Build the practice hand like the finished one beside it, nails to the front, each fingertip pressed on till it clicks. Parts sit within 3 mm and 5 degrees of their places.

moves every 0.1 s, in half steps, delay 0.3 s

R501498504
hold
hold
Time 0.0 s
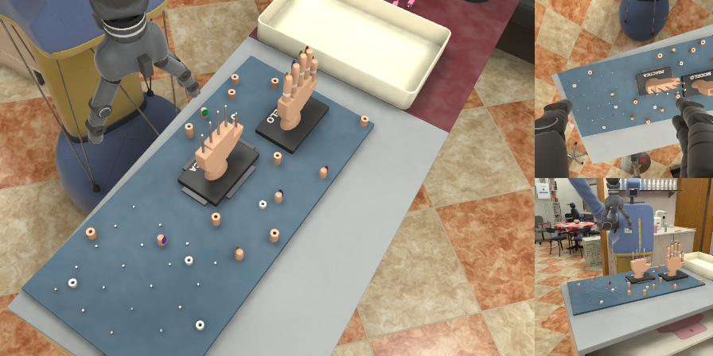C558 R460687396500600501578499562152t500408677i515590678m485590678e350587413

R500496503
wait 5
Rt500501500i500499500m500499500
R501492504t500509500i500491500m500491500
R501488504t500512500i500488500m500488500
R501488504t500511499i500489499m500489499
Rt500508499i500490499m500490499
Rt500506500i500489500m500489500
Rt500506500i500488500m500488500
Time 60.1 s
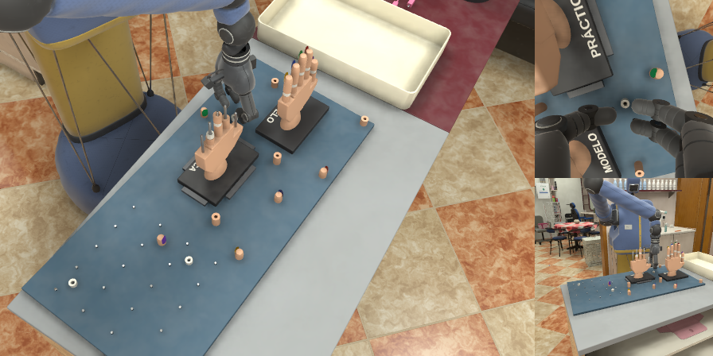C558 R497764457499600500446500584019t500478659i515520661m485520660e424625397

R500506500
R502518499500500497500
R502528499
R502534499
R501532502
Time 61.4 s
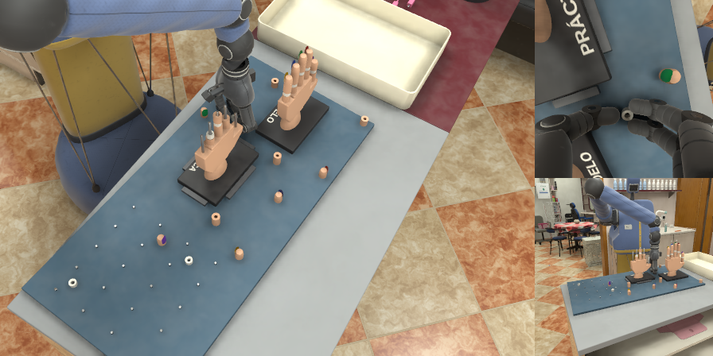C558 R497774456500600500446500584010t500483659i515515660m485516660e427632395

Rt500500499i500499499m500499499
Rt500501498m500498498
R501490502t500503498i500499499
R501474502t500503499
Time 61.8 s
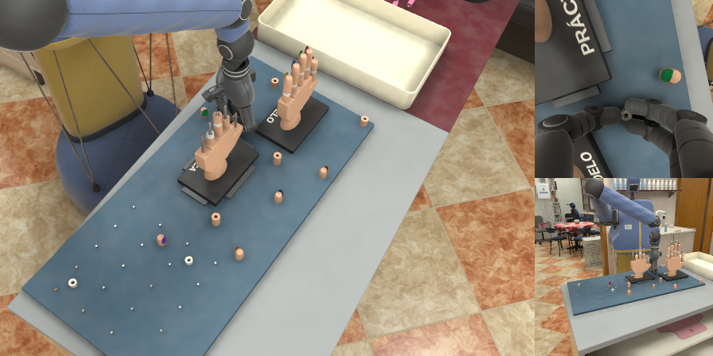C558 R497774456500600501446500584003t500485659i515510661m485512661e427632395

R502450499500496500500m500498500
R502428493500492500500
R503414485498490501500e463444508
R503408478498490501500e458440512
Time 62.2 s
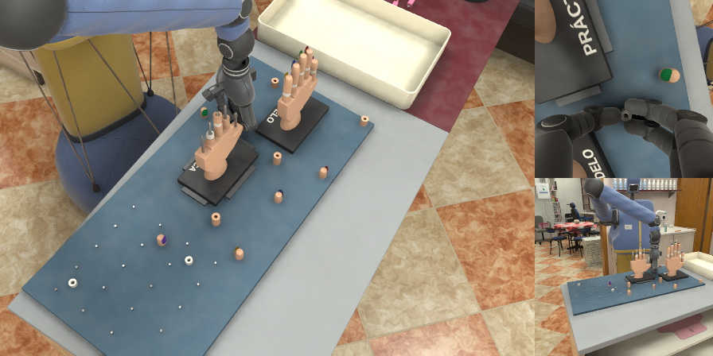C558 R497772455500600500446500584003t500485658i515510660m485512660e426630396

R505406474500490500500e454444510
R504406469500492500500e452448509
R498408464e450452508
R494410462e448456507
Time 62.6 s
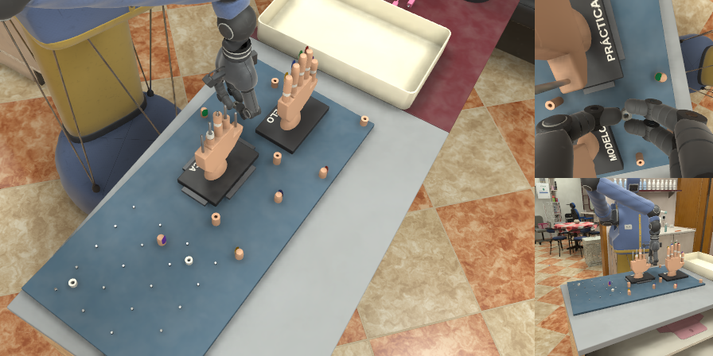C558 R498754452501600500440500580003t500486658i515510660m485511660e418618397

R490414457498506501500e448462504
R486418453498510501500e445466504
R483426448501512502500e446470501
R477438447501514502500
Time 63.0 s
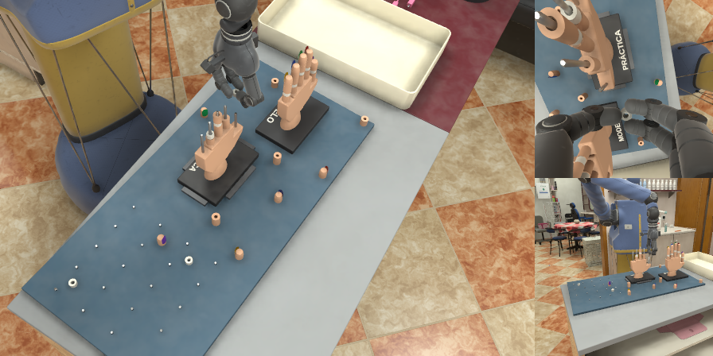C558 R498734444501600500437500578003t500486658i515510660m485511660e406607399

R480454455498514501500
R483472468498510501500
R492486483498506501500
R498494497
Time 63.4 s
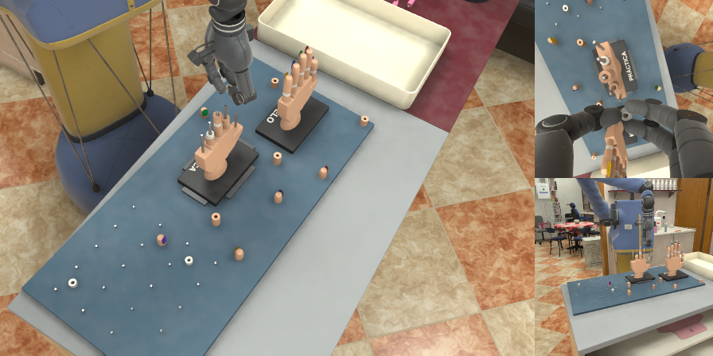C558 R494718432501600501445500583003t500486658i515510660m485511660e393600399

hold
hold
R500500503
R503508498498508501500
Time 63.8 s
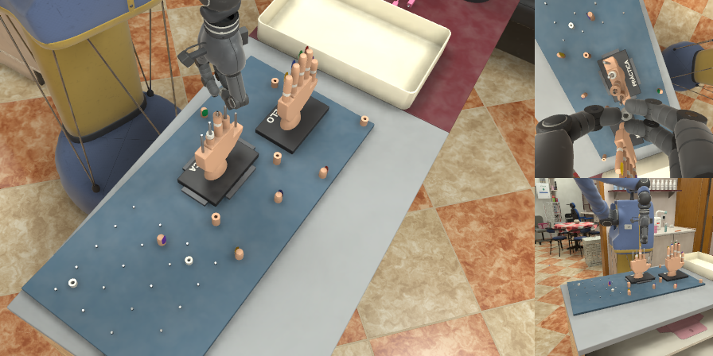C558 R492715427500600501449500586003t500486658i515510660m485511660e389599399

R505518494498518501500
R505524494500518500500
R504524495499514498500
R502520499
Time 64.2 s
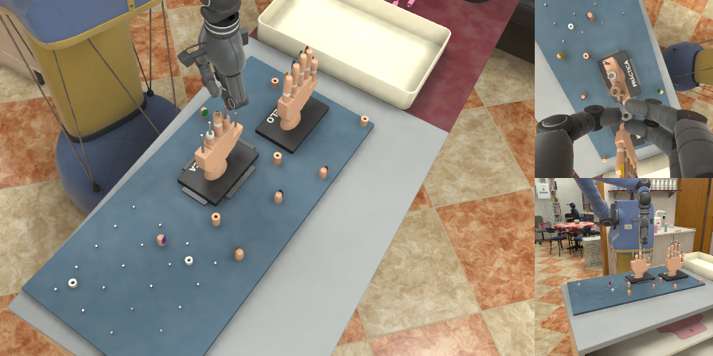C558 R492716427500600500451500587003t500486658i515510660m485511660e390599399

R501516502500502500500
R502516503
R501520504e506510495
R500526503
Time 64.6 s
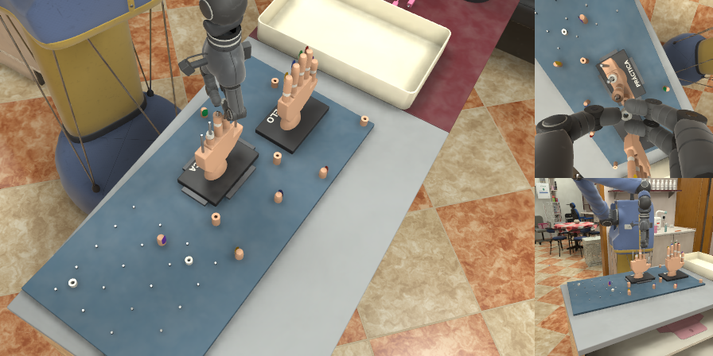C558 R492721425500600500460500592003t500486658i515510660m485511660e392603396

R500530503
R501528504
R501522504m500498499
R501512504t500499499i500501499m500501499
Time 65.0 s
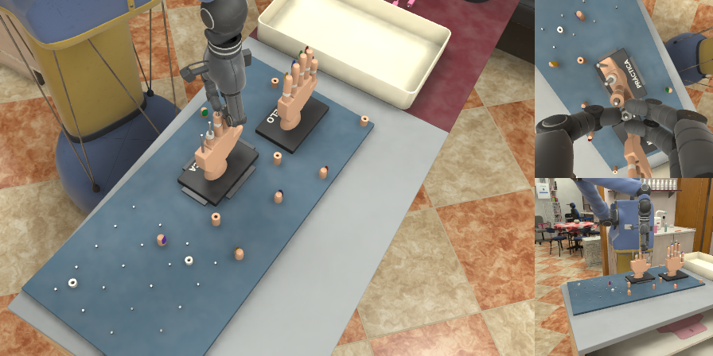C558 R493726425500600500461500592003t500486658i515510660m485511660e393605395

R500504503t500496500i500506500m500505500
R500500503t500493500i500509500m500508500
Ri500509501m500508500
Ri500505500m500505500
